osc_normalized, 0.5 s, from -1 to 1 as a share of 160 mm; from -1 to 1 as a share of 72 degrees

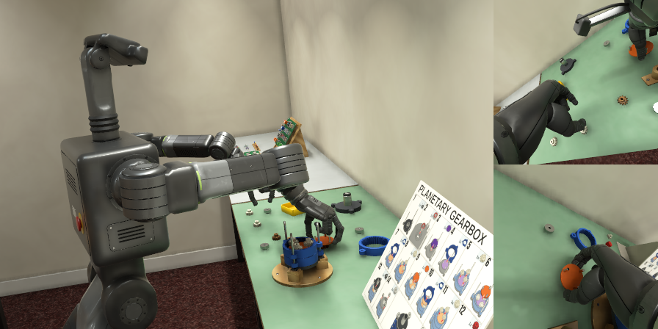R 559 -7 28, 0 -1 -100, 69 -73 0, 55, tips 15 10 125, 24 79 126, 6 79 126, -10 40 65, -22 39 59. L 498 238 102, 0 0 -100, -98 18 0, 20, tips 15 -22 124, 15 -71 125, 6 -44 74, -10 -40 66, -21 -39 60. Base. Camera -208 -1192 628, 41 88 -24, 89 -45 -12

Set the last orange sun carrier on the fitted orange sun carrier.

[-0.004, 0.002, 0.069, 0.000, 0.000, 0.000, 0.19, 0.000, 0.000, 0.000, 0.001, -0.009, 0.000, 0.000, -0.007, -0.004, 0.000, 0.006, -0.015, 0.004, 0.007, -0.015, 0.000, 0.000, 0.000, 0.000, 0.000, 0.000, 0.58, 0.000, 0.000, 0.000, 0.000, 0.000, 0.000, 0.000, 0.000, 0.000, 0.000, 0.000, 0.000, 0.000, 0.000, 0.000, 0.000, 0.000, 0.000]
